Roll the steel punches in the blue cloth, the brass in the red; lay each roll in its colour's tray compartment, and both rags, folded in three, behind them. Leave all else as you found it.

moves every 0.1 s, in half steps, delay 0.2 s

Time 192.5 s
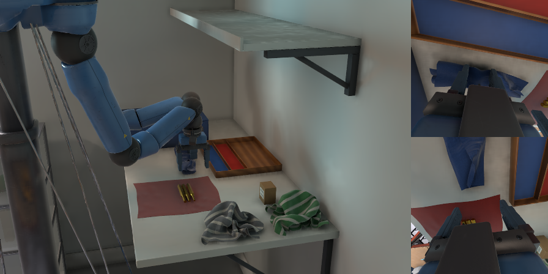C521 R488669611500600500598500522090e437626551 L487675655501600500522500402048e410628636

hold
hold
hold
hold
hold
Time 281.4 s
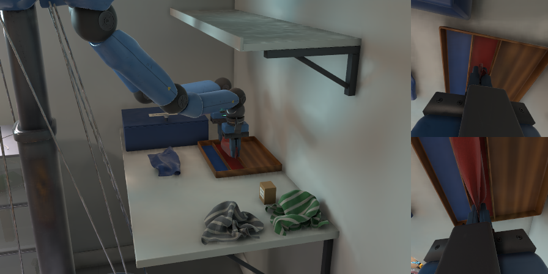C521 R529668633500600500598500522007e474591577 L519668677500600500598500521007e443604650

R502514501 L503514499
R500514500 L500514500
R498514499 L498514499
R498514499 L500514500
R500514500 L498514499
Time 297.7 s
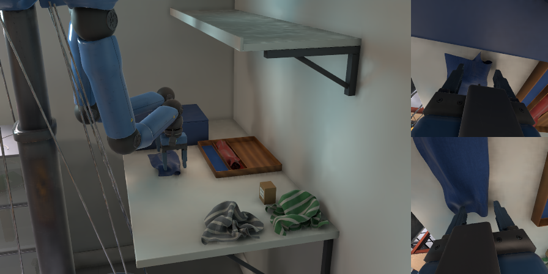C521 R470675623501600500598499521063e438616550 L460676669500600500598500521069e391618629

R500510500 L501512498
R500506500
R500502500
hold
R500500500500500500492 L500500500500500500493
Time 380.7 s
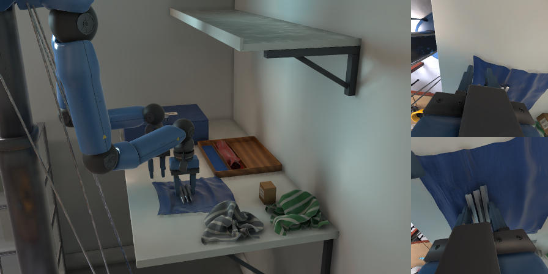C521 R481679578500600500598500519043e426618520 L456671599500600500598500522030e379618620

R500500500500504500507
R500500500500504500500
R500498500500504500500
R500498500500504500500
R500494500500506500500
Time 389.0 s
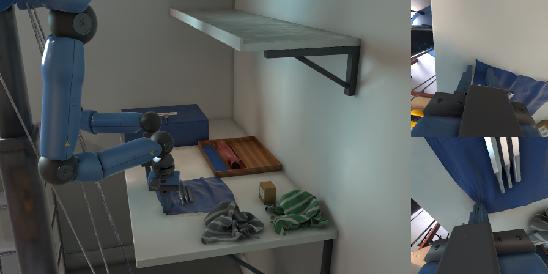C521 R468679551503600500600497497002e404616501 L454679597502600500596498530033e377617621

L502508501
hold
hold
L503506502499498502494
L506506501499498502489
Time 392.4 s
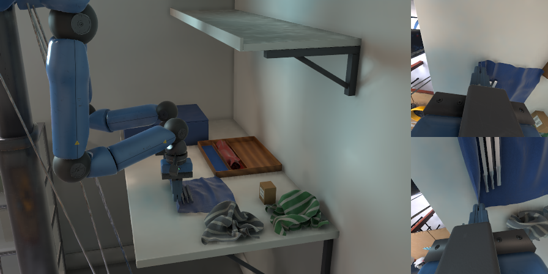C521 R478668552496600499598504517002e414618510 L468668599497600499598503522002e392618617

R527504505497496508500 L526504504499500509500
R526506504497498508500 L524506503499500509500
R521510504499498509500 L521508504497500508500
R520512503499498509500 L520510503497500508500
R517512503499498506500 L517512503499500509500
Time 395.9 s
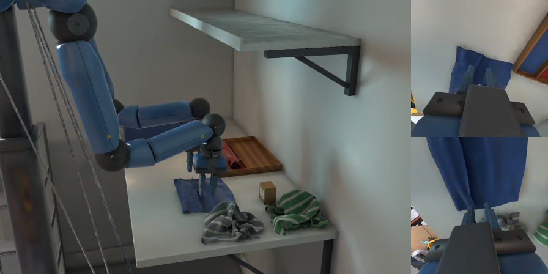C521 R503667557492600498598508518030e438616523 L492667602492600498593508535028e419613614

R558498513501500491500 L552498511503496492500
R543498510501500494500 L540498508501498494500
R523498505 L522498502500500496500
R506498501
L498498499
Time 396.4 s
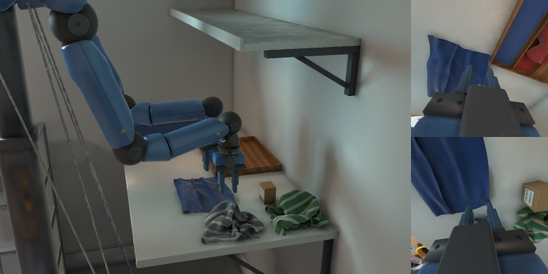C521 R519667561499600500598501518033e447613527 L507667605499600499592501538033e427610613

hold
hold
hold
R503512499 L507512497500494500500
R506522499 L511522493500490500500
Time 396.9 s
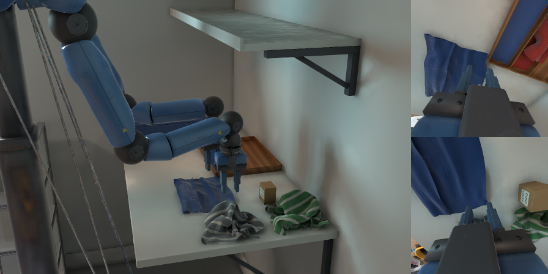C521 R519667561499600500598501518033e447613527 L507667605500600499592500538033e427610613

R508530498 L515528491499488502500
R510532499499500502500 L517532492501486503500
R509532501 L517532492502486501500
R507528500 L513530494500490500500
R503524499 L507524497
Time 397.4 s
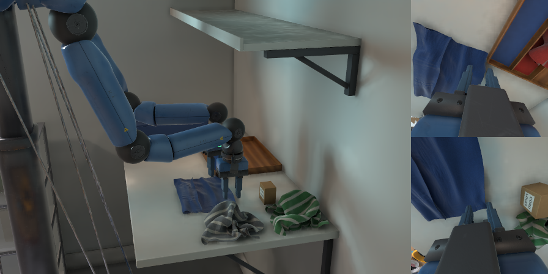C521 R521675561498600499598502518033e450612528 L511675603498600500587502549033e433607612

R500518500 L500518500500498500500
R498514499 L498514499
R500512500 L500510500
L500506500
hold
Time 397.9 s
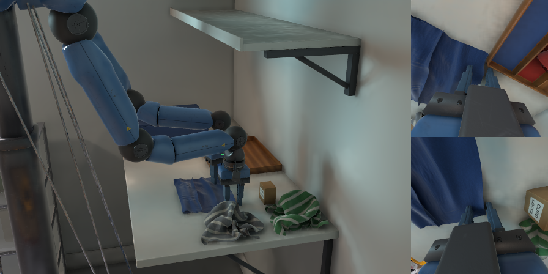C521 R522679561499600499598501518033e450612528 L512679602498600500586502551033e435606612

hold
R496508500502500501494 L498506499500500500495
R494508499500500500489 L494506499500500500489
R492508497 L492506497
R490508496500500500489 L492506497500500500492
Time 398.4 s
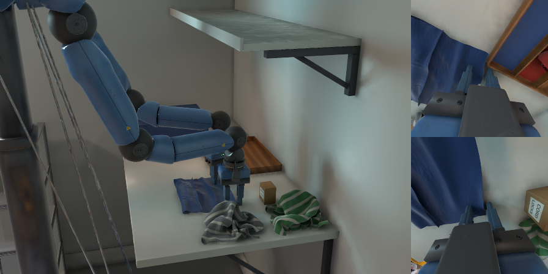C521 R521679561498600499598502518027e450612528 L511679602498600499586502551023e434606612

R489508498 L492506497
R492508497500500500493 L493506496502500501495
R490508496 L490506496
R490510496500500500497 L490506496500500500497
R489510498 L490506496
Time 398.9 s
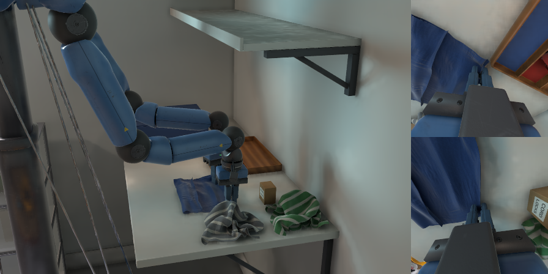C521 R520679560499600499598501518010e448613527 L510679601499600500586501551010e432607612

R491510499 L493508496
R492510497501500503500
R495510497501500503495 L496508500499500502495
hold
hold
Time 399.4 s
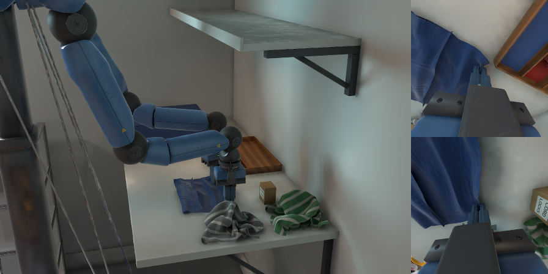C521 R518679560499600500598501518002e447613527 L509679600499600499586501551002e431608612

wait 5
R494502499 L496500500502504501500
R492496497 L493494500502508501500
R492486497500498500500 L493484500500512500500
R491478499500496500500 L491476499500512500500
R487472499498496499500 L488472500500512500500
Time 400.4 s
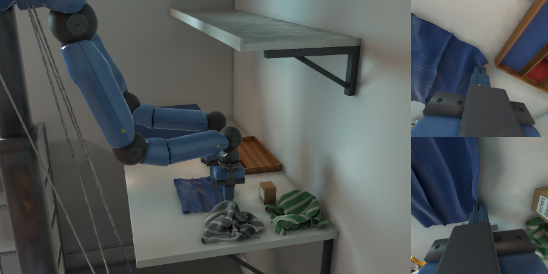C521 R517679560498600500598502518002e445614526 L508678600499600500588501548002e429609612

R483468497499498497500 L484470499501514498500
R480466494501498498500 L480468497499514497500
R477464495 L479464496499512497500
R473462495501498498500 L474464496501510498500
R468464494500500496500 L470464495501510498500
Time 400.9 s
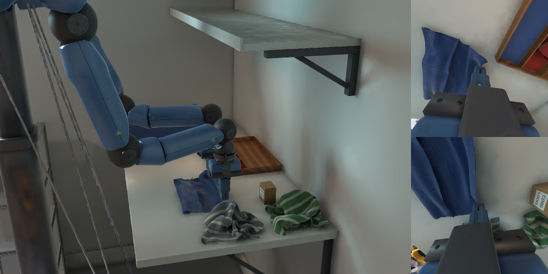C521 R512669559500600500598500521002e441615524 L503669600501600499594500535002e424611612

R467466493500500496500 L465466495502512497500
R465466492500500496500 L462468493503512495500
R461470490501500494500 L463472491501510494500
R460474492501500494500 L463476491501508494500
R460480492500500496500 L460480492500508496500
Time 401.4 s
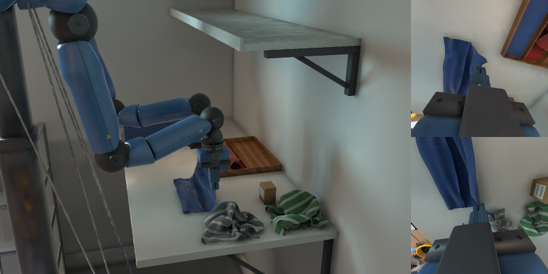C521 R503660557505600501598495521002e431617520 L494660598505600501596495526002e413615613

R460484492500500496500 L460486492500506496500
R460492492501500494500 L462494493502502497500
R459498491 L460500492502500497500
R459502491500500496500 L460500492500500496500
R460502492500500496500 L462502493500500496500
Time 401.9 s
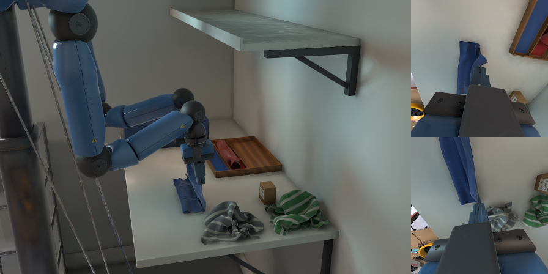C521 R493656555510600502597490521002e420618514 L484657596509600502597491522002e402617614

R462508493500500496500 L462508493502500497500
R465512492 L465512492502500497500
R465518492502500497500 L467516493500502496500
R469520493502500497500 L468518494
R471520494 L474520493499500497500
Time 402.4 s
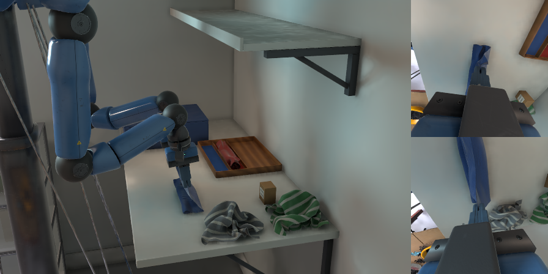C521 R482658553513599502597487521002e409617506 L474659594513599503597487522002e391618617

R475520494499500497500 L477518495500500496500
R480520494500500496500 L480518497
R482518496 L483516497501500498500
R485516498501500498500 L486514496
R489512498 L489512498501500498500
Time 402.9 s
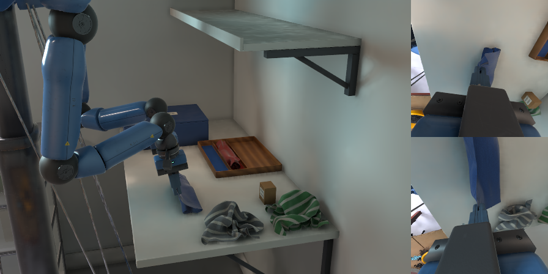C521 R475664551516599503596483521002e403615500 L467664592516599503596484521002e384618619

R496506500 L494506499
hold
hold
hold
R497500498 L497500501
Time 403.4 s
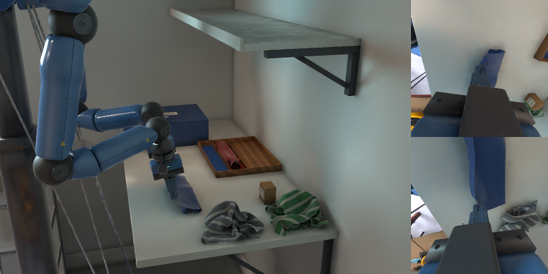C521 R474666551516599504596483521002e401615499 L465666592517599504596483521002e382618620

R492500497 L496500500
R489500498 L492502497
R489502498 L489502498
R492502497 L491502499
R492504497 L494502499
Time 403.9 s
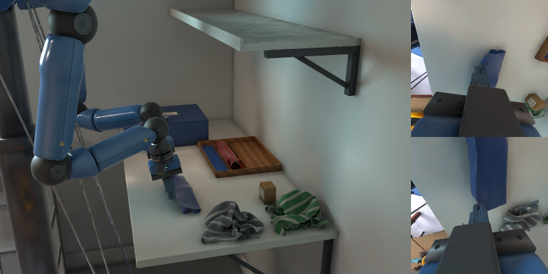C521 R471666550516599503596483521002e400614498 L463666591517599504596483521002e381618621

R494506499 L494506499
R494510499 L496510500
R494512499 L496514500
R496516500 L494516499
R497516501 L496516500
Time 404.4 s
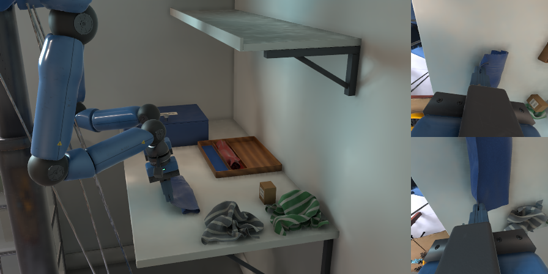C521 R470669550516599503596483521002e399614496 L462668591517599504596483521002e380618622

R498518499 L498516499
R498518499 L500518500
R500518500 L502518501
R502518501 L502518501
R504518500 L503520499
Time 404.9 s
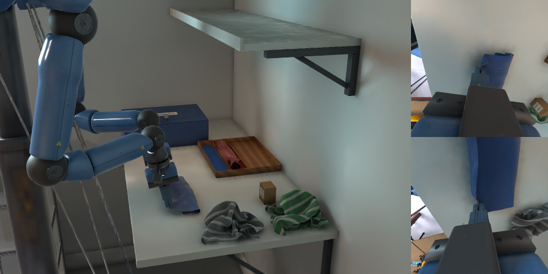C521 R469674550516599503596483521002e399614496 L462674591517599504596483521002e379618622

R504516500 L503516499
R502514501 L502512501
R500508500 L502508501
R500504500 L500506500
R500502500
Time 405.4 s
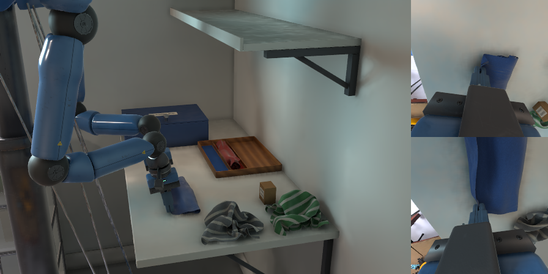C521 R470678550516599504596483521002e399614496 L463677591517599504596483521002e380618622

hold
hold
hold
hold
hold
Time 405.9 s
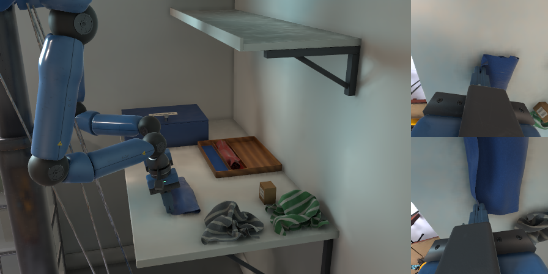C521 R470678550516599504596483521002e400614497 L462678591517599504596483521002e380618622

hold
hold
hold
hold
hold
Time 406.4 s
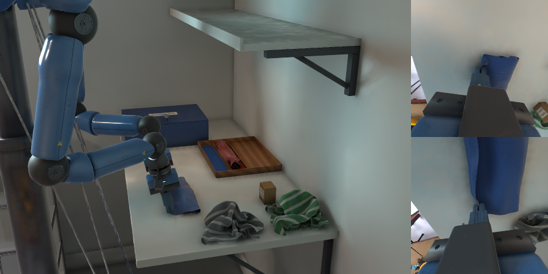C521 R470678550516599504596483521002e400614497 L462678591517599504596483521002e380618622

hold
hold
hold
hold
hold
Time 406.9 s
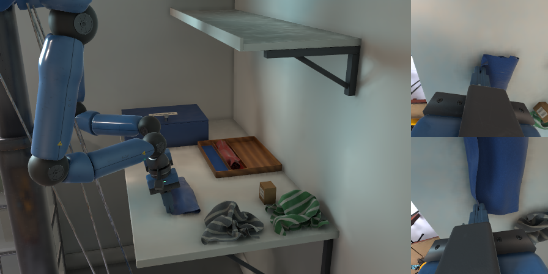C521 R470678550516599504596483521002e399614496 L462678591517599504596483521002e380618622

hold
R498500499501500498510 L498500499500500500510
R497500498500500500509 L496500500500500500509
R494500499 L496500500
R496500500500500500514 L496500500500500500513
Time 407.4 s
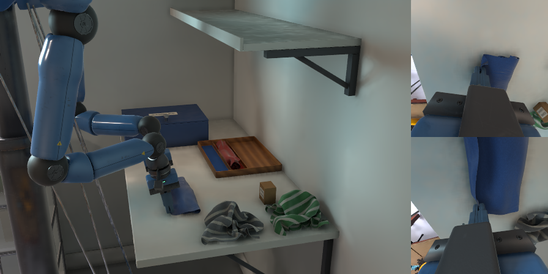C521 R470678550516599504596483521002e399614496 L462678591517599504596483521010e379618622

R494502499 L494500499
R494500499500500500505 L494500499
R496494500 L496496500
R496490500499500502505 L496490500499500502508
R497486498 L496482500500502504500
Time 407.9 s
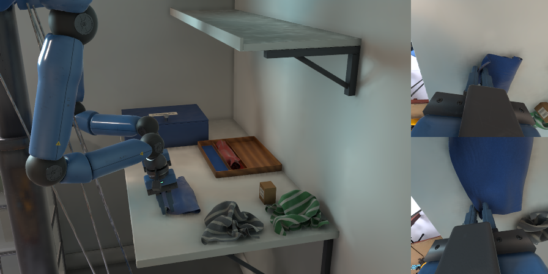C521 R468678549516599504596483521017e398613495 L461678591517599504596483521016e378617622

R498480499500500504506 L497478501500506504500
R501474498499500506500 L497474501500512507500
R501472498497500508506 L497470501500516507504
R499472497499500509500 L499474502500520507500
R500474496499500506507 L499480502500522507500
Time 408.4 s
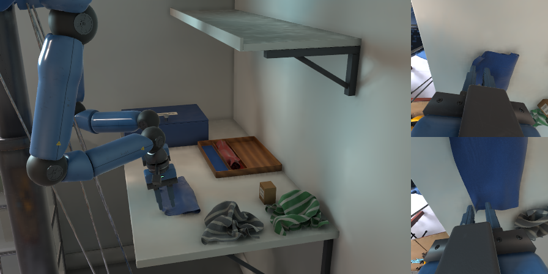C521 R468672549512599502597488521034e399614497 L460671591512599502598488513023e379618622

R503476495500500504500 L500488500501524506500
R508480495500500504506 L502496497502526504505
R517482496500500504500 L505500496502530504500
R527484495499500506505 L508500495502534504500
R532484494 L511500493502534504500
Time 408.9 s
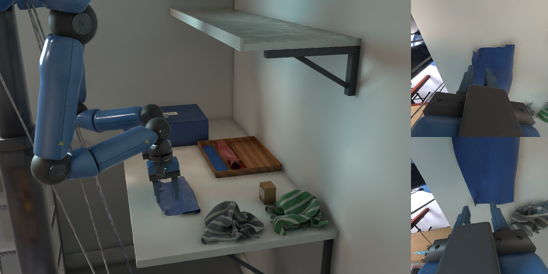C521 R470665548506600502598494521051e401615500 L460669590507600501599493485028e382618620

R536486495498500503504 L513500491502534504503
R536486495498500503500 L514500490501536503500
R536488495498500503505 L514500490501536503500
R535490496 L514500490501536503500
R535490496499500502505 L514500490501536503503
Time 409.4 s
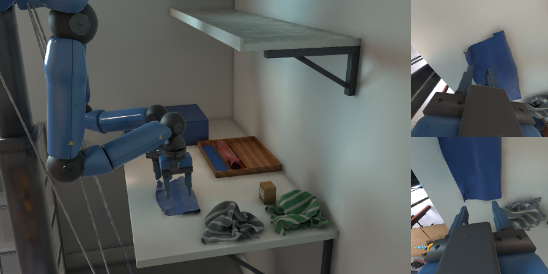C521 R481662546503600500598497521061e409617508 L464669588504600501588496453031e387618618

R533490497501500503500 L515500488501536503500
R530490497501500503504 L517500487501536503500
R527492495499500502500 L516502489501536503500
R524494496499500502504 L516500489500534500504
R518494497 L516500489500534500500
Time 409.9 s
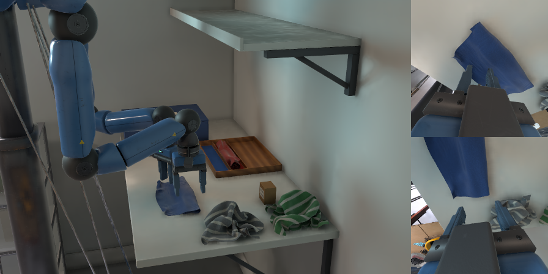C521 R489660545500600500598500521074e417618512 L468669585502600500567499426038e393618616

R512494500 L517500487501536503500
R506498501 L516500489501536503500
R503500499 L516500489499536502504
L515500488499532502500
L514500490500530500500
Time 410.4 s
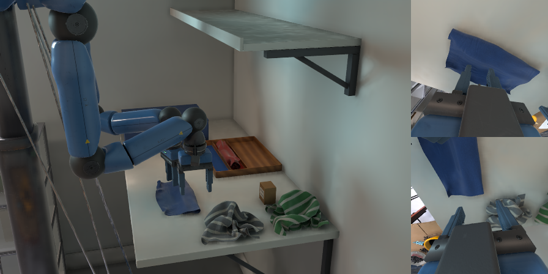C521 R491659545500600500598500521074e420618514 L473669582500600500538500408042e399618613

L513500491500526500500
L509500494500518500500
L504498498500510500500
L501498498500504500503
L500500500
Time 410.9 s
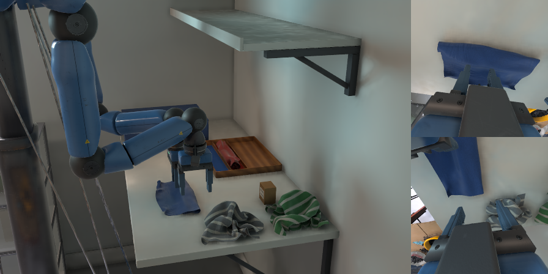C521 R491659545500600500598500521074e420618514 L475669580500600500521500402042e402617612

hold
hold
hold
hold
L502508501
L503516499
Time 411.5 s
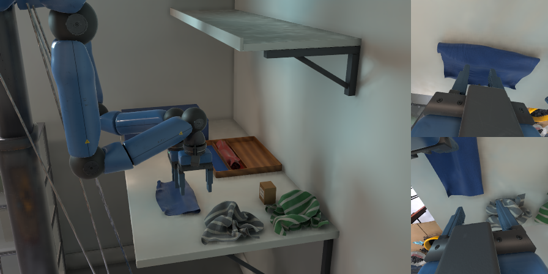C521 R491659545500600500598500521074e420618514 L475670580500600500521500402045e402617612

L503518499
L502518501
L502518501
L502514501
L500510500
